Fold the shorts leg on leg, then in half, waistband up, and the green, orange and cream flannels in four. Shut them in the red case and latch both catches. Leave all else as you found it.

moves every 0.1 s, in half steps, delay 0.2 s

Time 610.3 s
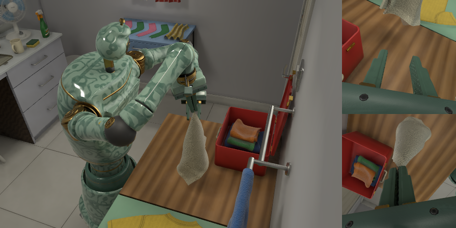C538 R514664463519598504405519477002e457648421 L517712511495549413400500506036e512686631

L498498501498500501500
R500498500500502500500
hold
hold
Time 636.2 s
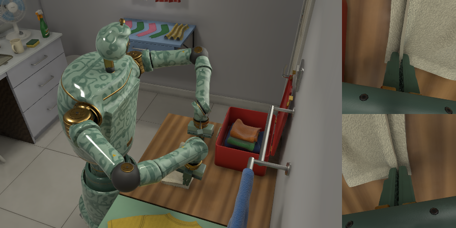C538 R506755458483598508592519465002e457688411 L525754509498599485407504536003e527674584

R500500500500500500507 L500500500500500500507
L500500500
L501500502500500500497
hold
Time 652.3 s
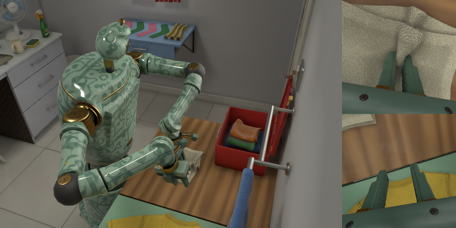C538 R502724432528595516589480460034e420679394 L504755486523597490462500407011e521679554

L501448502
L501442502
L500440500
L503440501
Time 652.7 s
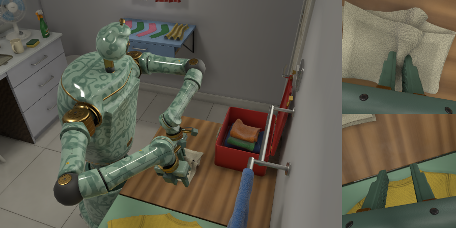C538 R502724432528595516589480460034e420679394 L504747487523597490462500407011e521673555

L508436510
L514430518
L523424530
L527424537
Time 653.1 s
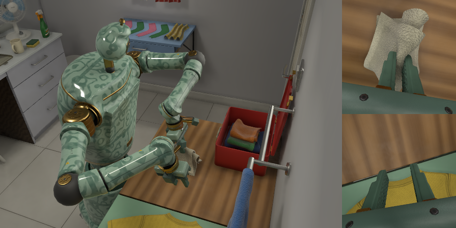C538 R502724432528595516589480460034e420679394 L505733487523597490462500407011e520665558

L524438534
L518458523
L510478511
hold
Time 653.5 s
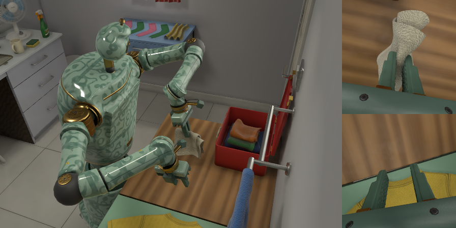C538 R502724432528595516589480460034e420679394 L510718495523597490462500408011e521655568

hold
L498500501
hold
hold
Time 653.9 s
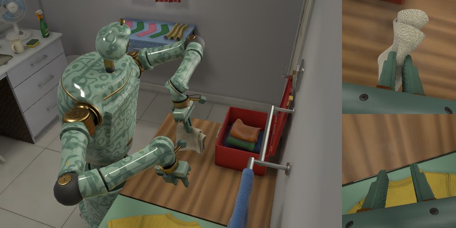C538 R502724432528595516589480460034e420679394 L512715496523597491462500407011e521654570

hold
hold
hold
hold
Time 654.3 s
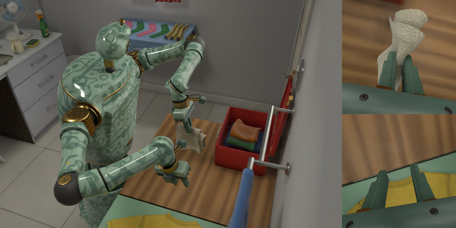C538 R502724432528595516589480460034e420679394 L512715496523597491462500407011e521654570

hold
hold
hold
hold
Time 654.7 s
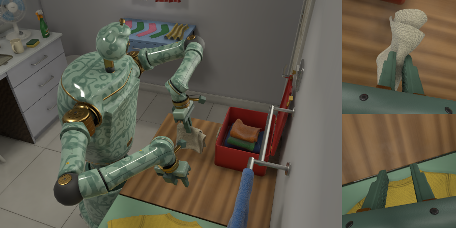C538 R502724432528595516589480460034e420679394 L512715496523597491462500407011e521654570

hold
hold
hold
hold
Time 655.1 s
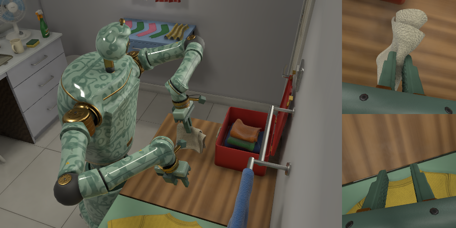C538 R502724432528595516589480460034e420679394 L512715496523597491462500407011e521654570

hold
hold
hold
hold
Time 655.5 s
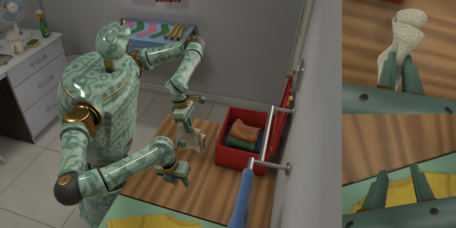C538 R502724432528595516589480460034e420679394 L512715496523597491462500407011e521654570

hold
hold
hold
L501496502
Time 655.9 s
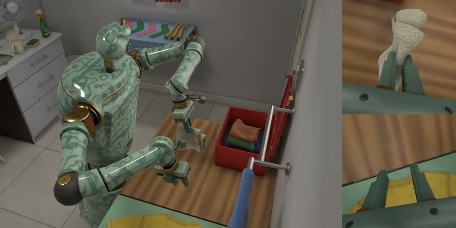C538 R502724432528595516589480460034e420679394 L512715496523597491462500407011e521654570

L505492509502500499500
L511484515
L523474526502500499500
L536466539502498499500
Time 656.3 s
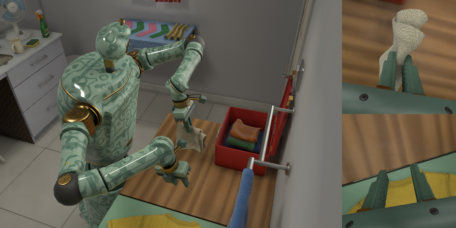C538 R502724432528595516589480460034e420679394 L512714497523597491462501407011e521653571

L543460549504498499500
L549456553
L555456558504498499500
L556460562504498499500
